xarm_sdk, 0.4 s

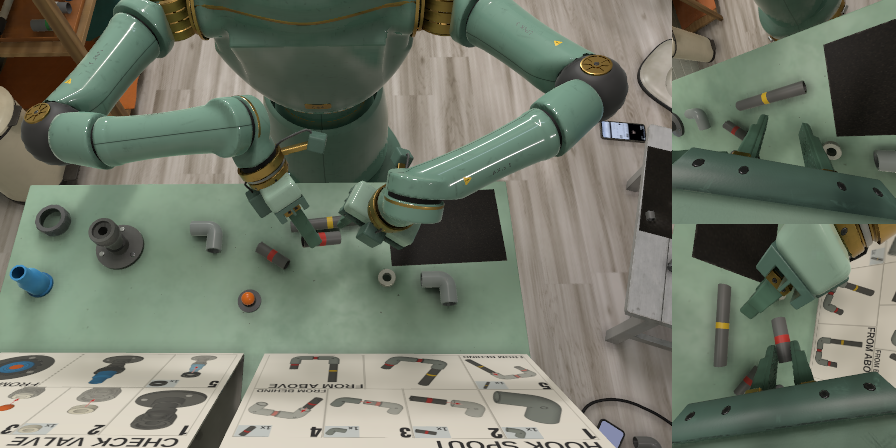R 571 11 116, 41 43 -80, 74 36 57, 19. L 541 86 65, -17 -35 -92, 39 83 -39, 44. Base. Camera 893 80 867, -41 -3 -91, -1 100 -3
right.set_servo_cartesian([571.1, 11.1, 116.3, 144.7, -9.7, 122.5])
right.set_gripper_position(149)
left.set_servo_cartesian([540.9, 85.6, 65.4, -157.0, -0.3, 154.8])
left.set_gripper_position(341)
base.move(0.0, 0.0, 0.0)

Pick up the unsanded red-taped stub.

right.set_servo_cartesian([584.9, -29.0, 112.5, 151.6, -18.9, 94.4])
right.set_gripper_position(0)
left.set_servo_cartesian([548.8, 56.8, 66.3, -158.4, -8.6, 172.5])
base.move(0.1, 0.1, 0.0)
